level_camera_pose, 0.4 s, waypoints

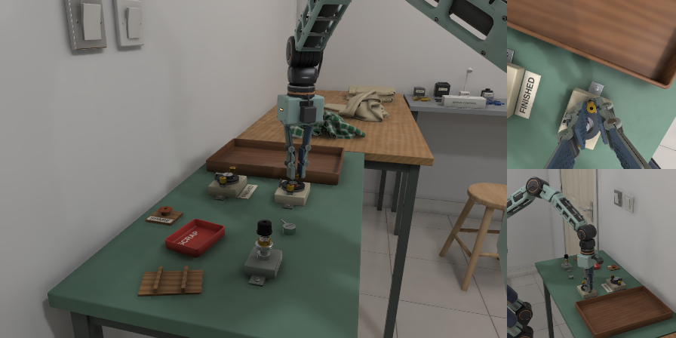R 109 330 920, -1 100 0, 93 1 36, 15. Camera 388, 0 34 94, 100 -1 0
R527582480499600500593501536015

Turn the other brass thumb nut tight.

R527582480499600500593501536030
